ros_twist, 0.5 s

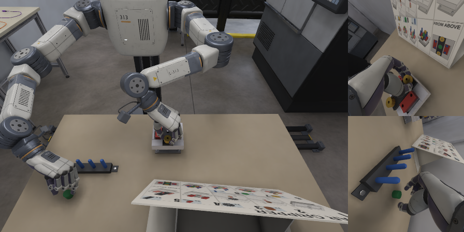R 777 -178 40, 57 0 -82, 0 100 0, 24, tips 15 20 125, 15 73 126, 6 44 74, -10 40 66, -21 39 60. L 624 142 96, 0 0 -100, -35 -94 0, 18, tips 15 -30 124, 24 -63 126, 6 -63 124, -9 -40 63, -21 -39 57. Camera 980 152 607, -67 2 -74, 2 100 1

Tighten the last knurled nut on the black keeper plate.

right_twist: {linear: {x: 0.000, y: 0.000, z: 0.000}, angular: {x: 0.00, y: 0.00, z: 0.00}}
right_gripper: {position: 0.024}
right_thumb: {thumb_x: 0.000, thumb_y: 0.000, thumb_z: 0.000}
right_index: {index_x: 0.000, index_y: 0.000, index_z: 0.000}
right_middle: {middle_x: 0.000, middle_y: 0.000, middle_z: 0.000}
right_ring: {ring_x: 0.000, ring_y: 0.000, ring_z: 0.000}
right_little: {little_x: 0.000, little_y: 0.000, little_z: 0.000}
left_twist: {linear: {x: -0.001, y: 0.000, z: -0.002}, angular: {x: -0.01, y: 0.00, z: -2.05}}
left_gripper: {position: 0.003}
left_thumb: {thumb_x: 0.002, thumb_y: -0.006, thumb_z: -0.002}
left_index: {index_x: 0.000, index_y: 0.006, index_z: -0.002}
left_middle: {middle_x: -0.002, middle_y: 0.005, middle_z: -0.002}
left_ring: {ring_x: -0.002, ring_y: -0.001, ring_z: -0.008}
left_little: {little_x: -0.001, little_y: -0.002, little_z: -0.006}
